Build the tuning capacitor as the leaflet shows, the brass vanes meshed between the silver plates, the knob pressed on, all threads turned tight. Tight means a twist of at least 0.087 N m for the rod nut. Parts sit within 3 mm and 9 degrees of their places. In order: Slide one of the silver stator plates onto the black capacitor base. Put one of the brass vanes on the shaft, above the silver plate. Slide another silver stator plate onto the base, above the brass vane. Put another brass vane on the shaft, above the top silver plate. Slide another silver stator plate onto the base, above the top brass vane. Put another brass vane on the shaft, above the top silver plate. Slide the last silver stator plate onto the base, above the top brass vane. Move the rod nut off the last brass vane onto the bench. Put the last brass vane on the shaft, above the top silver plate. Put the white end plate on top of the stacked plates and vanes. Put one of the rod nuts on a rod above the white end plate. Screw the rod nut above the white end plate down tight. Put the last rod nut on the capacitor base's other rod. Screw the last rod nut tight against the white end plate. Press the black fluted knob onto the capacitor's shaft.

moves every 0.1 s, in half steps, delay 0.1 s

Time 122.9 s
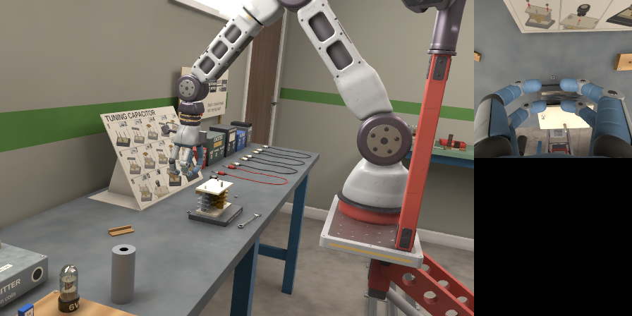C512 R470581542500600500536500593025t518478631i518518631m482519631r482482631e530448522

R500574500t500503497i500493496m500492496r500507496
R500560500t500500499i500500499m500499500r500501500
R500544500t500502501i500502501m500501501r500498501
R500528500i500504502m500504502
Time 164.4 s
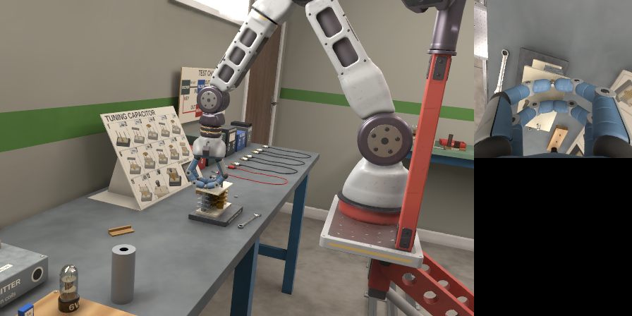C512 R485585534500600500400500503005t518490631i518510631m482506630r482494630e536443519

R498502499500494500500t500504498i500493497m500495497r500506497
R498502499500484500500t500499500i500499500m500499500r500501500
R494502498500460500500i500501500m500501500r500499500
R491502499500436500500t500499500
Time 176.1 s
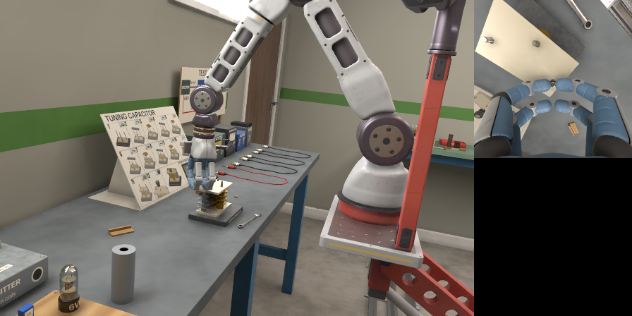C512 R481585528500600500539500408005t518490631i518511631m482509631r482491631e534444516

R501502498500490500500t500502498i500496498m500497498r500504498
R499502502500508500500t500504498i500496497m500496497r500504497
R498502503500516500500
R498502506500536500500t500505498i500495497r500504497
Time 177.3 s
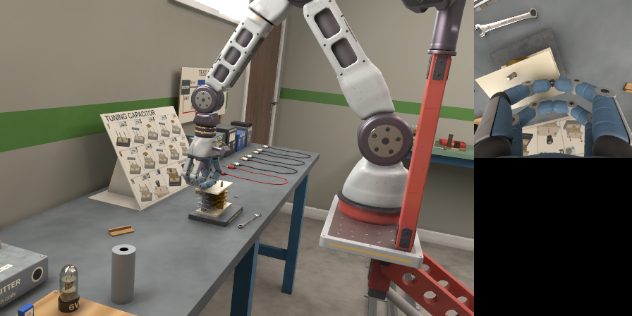C512 R482585533500600500431500428005t518490630i518510631m482506629r482494630e534444518

R514502507500604500500t500508496i500488493m500491495r500509495
R514502504500592500500m500490494r500510494
R512502501500574500500t501509495i500487492r500511493
R507502500500544500500i500486491m500489493
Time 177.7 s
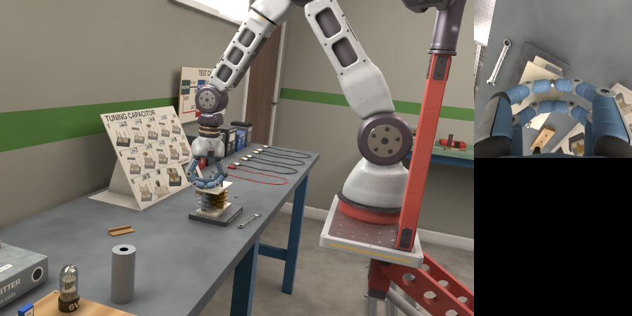C512 R484585534500600500401500489004t518490631i518510631m482506629r482494630e535443519

Rt500507496i500489494m500491495r500509495
R500500500502498501500t500502499i500496498m500497498r500503498
R498500499502484501500t499500500i500501500m500501500r500499500
R494502498500460500500t500499500
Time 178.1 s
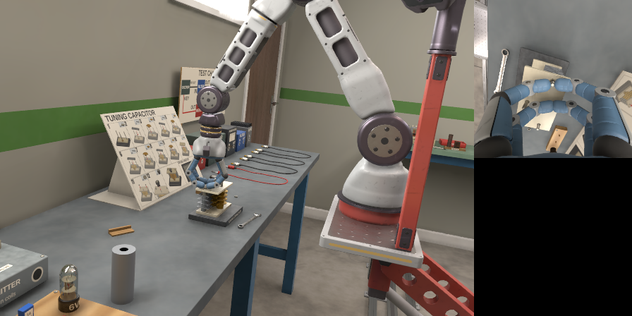C512 R485585534500600500400500500005t518490631i518510631m482505629r482494630e536443519

R489502498500436500500t500498500i500501500m500501500r500499500
R486500496500416500500t500498500i500502500m500501500r500499500
R486500493502402501500t500496500i500504500m500503500r500497500
R487500491502396501500t500495500i500505500m500507500r500493500
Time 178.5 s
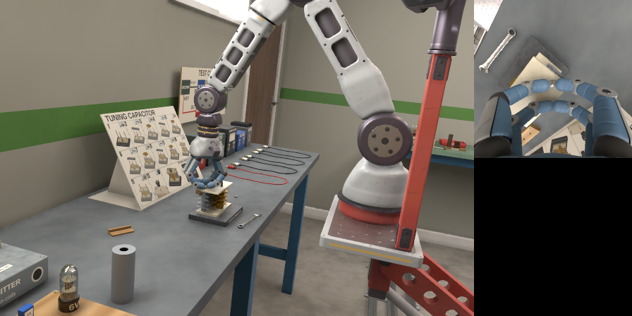C512 R483585533500600500412500453008t518488631i518512631m482507630r482492630e535444518

R488500489500394500500t500497500i500503500m500507501
R490500486501394498500m500506501
R494500484503394499500t500504500i500498500m500499501r500502501
R498500484502394501500t500507500i500495500m500496501r500504501
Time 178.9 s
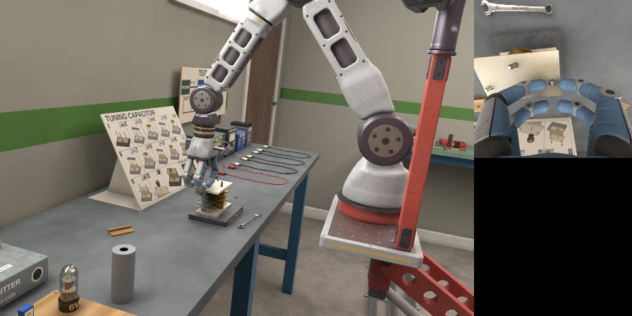C512 R481585531500600500470500405015t518484631i518515631m482514630r482486630e534444517

R501500484500396500500i500495500m500495500
R503500485500408500500t500505500i500495500m500495500r500505500
R503500488500426500500t500499500i500495500m500495500r500505500
R502502494500460500500i500499500m500495500r500505500
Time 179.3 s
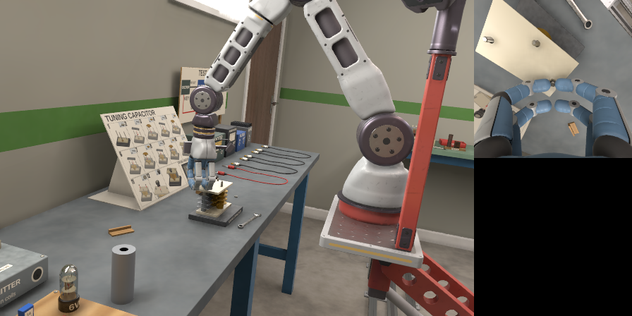C512 R481585528500600500539500408005t518490631i518511631m482509631r482491631e534444515

R501502498500490500500t500502498i500495497m500496497r500504497
R499502502500506500500t500504498i500495497m500496497r500504497
R499500502500514500500t500505498i500494497m500496497r500504497
R498500506500532500500
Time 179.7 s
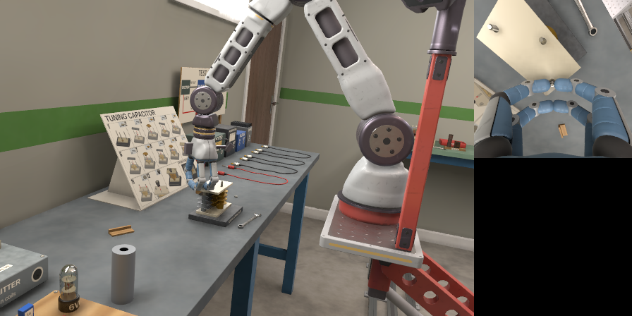C512 R481585527500600500546500411005t518489630i518510631m482506630r482494630e534444515

R497500508500554500500m500496498r500504498
R498502511500572500500i500493496m500495497r500505497
R498502513499584502500t500505497i500492496m500494497r500506497
R502502516499590502500t500506497i500491495m500494496r500507496
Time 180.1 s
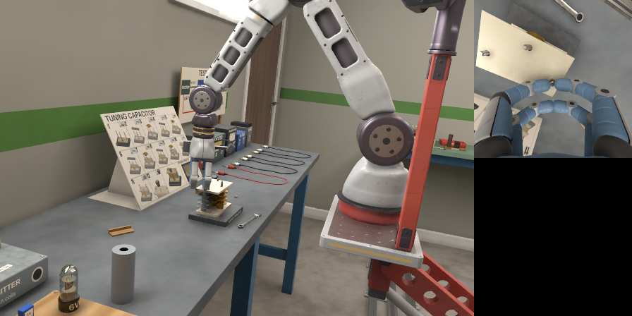C512 R480585529500600500506500400005t518490631i518510631m482506630r482494630e534444516

R503502514498588499500
R505502511498580499500t500507496i500489494m500492495r500508495
R506502509500566500500
R504502505500538500500t500508495i500487492m500491494r500509494
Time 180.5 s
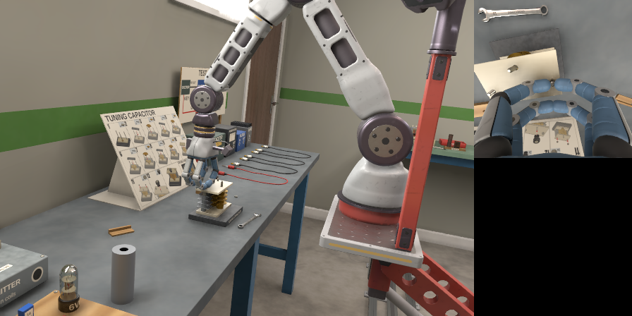C512 R481585532500600500448500415005t518490631i518510631m482506629r482494629e534444517

R502502501500514500500
Rt500509494i500486491m500489493r500511493
hold
Rt500508495i500488493m500491494r500509494
Rt500503499i500496498m500497498r500503498
Rt500499500i500501500m500501500r500499500
hold
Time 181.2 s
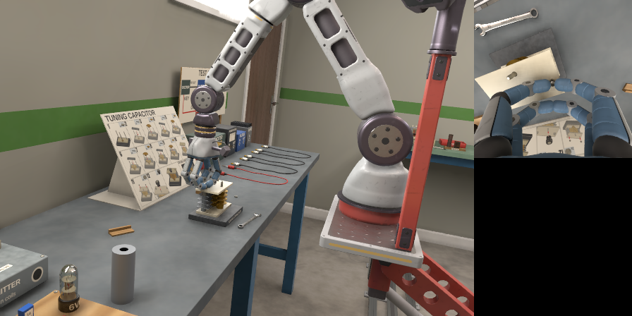C512 R481585532500600500439500421005t518490631i518510631m482506629r482494629e534444518

Rt500498500m500501500r500499500
Rt500498500i500502500m500501500r500499500
Rt500496500i500504500m500503500r500497500
Rt500495500i500505500m500507500r500493500
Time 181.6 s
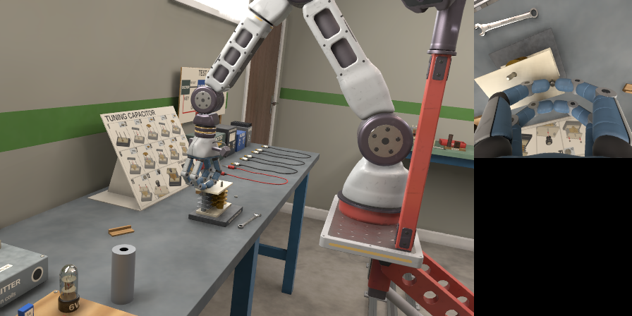C512 R481585532500600500439500421007t518488631i518511631m482507630r482492630e534444518

Rt500497500
Ri500502500m500505501r500495501
Rm500503501r500497501
hold
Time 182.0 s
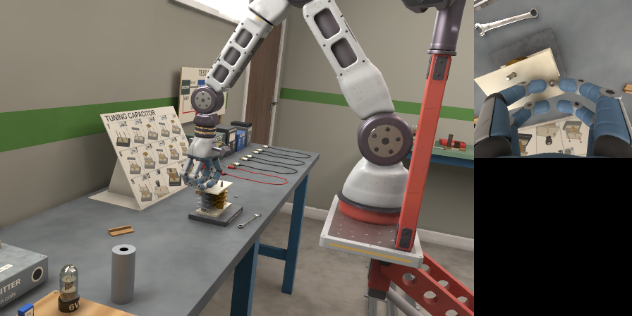C512 R481585532500600500439500421016t518484631i518516631m482514630r482486630e534444518

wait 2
R500500500500496500500
R498500496500470500500
R496500492500438500500
R495500487500412500500
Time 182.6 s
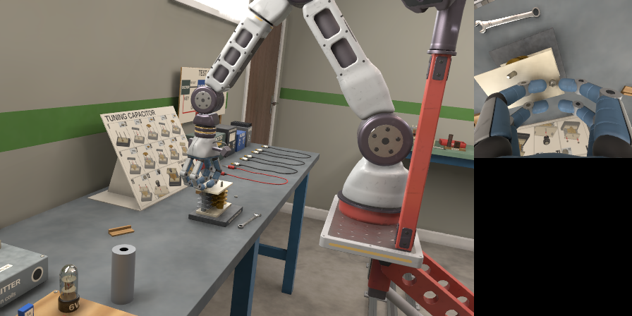C512 R481585532500600500446500416016t518484631i518516631m482515630r482485631e534444518

R496500485502398501500
R500500483502392501500
R502500482500390500500
R507500483501390498500
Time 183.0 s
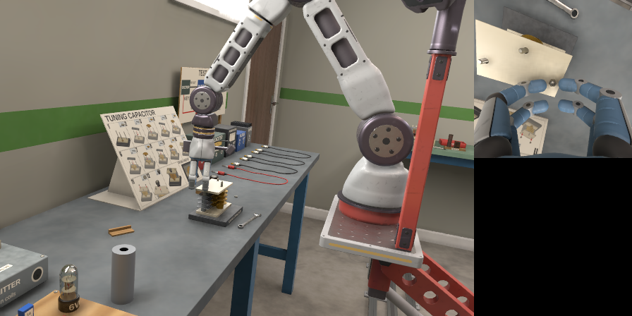C512 R480585529500600500513500401016t518484631i518516631m482515630r482485631e534444516

R509500487500392500500
R509498490500402500500
R509500494500420500500t501502500i500498500m500498500r500502500
R508500496502452501500t501505500i500495500m500495500r500505500
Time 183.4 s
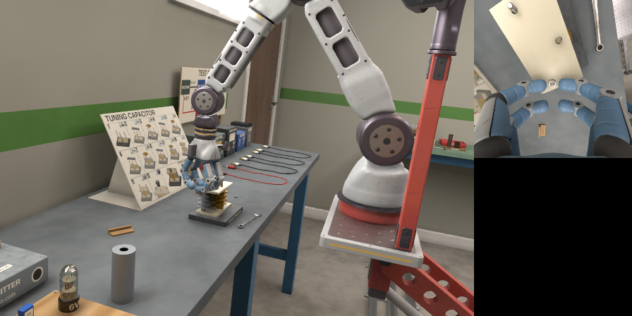C512 R482585526500600500578500438016t518484631i518516631m482515630r482485631e534443514

Ri500495500
R500498500500498500500t500504500i500494500m500495500r500505500
Rt500504500i500494500m500495500r500505500
Rt500498500i500497500m500495500r500505500
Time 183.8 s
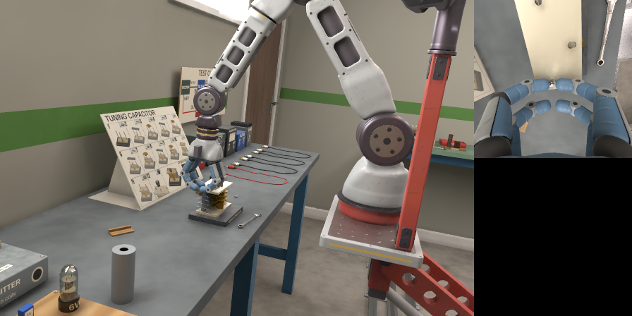C512 R483585526500600500590500456007t519489631i518511631m482511631r482489631e535443514

Ri500499499m500495500r500505500
R498502499t500504497i500493495m500495497r500505497
Ri500493496
Ri500492496
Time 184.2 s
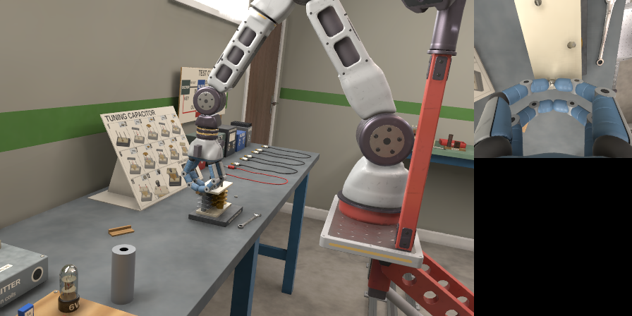C512 R483585525500600500589500455006t519488630i518510631m482506631r482493631e535443514

R499500502500502500500t500505498i500491496m500496497r500504497
R496500502500518500500i500490495m500495497r500505497
R493502503500536500500t500506497i500489494m500494496r500506496
R492502504500550500500m500493496r500507496
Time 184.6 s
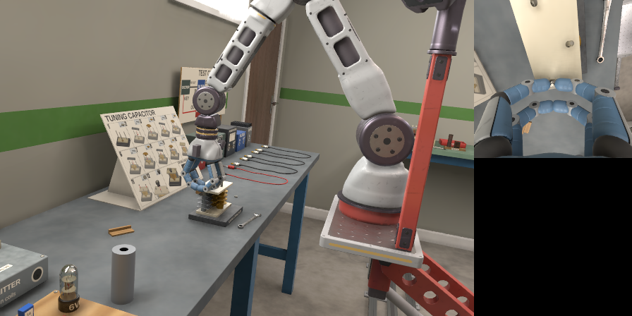C512 R483585526500600500585500448006t519489631i518511631m482506629r482494630e535443514

R492502504500556500500t500507496i500487493
R494502506500554500500i500487492m500492495r500508495
R496502507499546502500
R498502506499530502500t500508495i500486492m500490494r500510494
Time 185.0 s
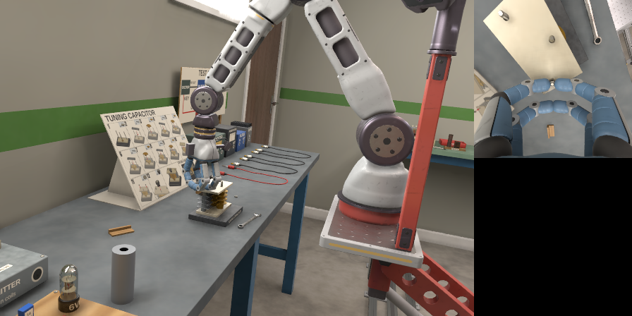C512 R481585527500600501560500420005t519489631i518510631m482506629r482494629e534444514

R501500503500516500500t500509494i500485491
Ri500484491m500489493r500511493
hold
Rt500510493i500483489m500487492r500513492
